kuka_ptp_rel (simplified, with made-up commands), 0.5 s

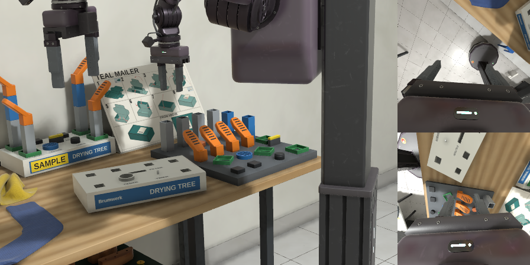R joints 124 56 -131 111 -72 13 -116, 447 -290 274, 0 0 -100, 97 -24 0, 47. L joints 14 135 -5 126 -69 41 126, 335 386 433, 0 0 -100, 0 -100 0, 110. Torso joints 829. Base. Camera -279 1340 616, 36 -90 -26, -93 -36 -4

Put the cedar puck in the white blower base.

R: PTP_REL {A1 -1.71, A2 2.82, A3 -0.90, A4 -2.18, A5 0.27, A6 -1.82, A7 5.49}
L: PTP_REL {A1 -0.04, A2 0.00, A3 0.08, A4 0.04, A5 0.01, A6 -0.01, A7 0.10}
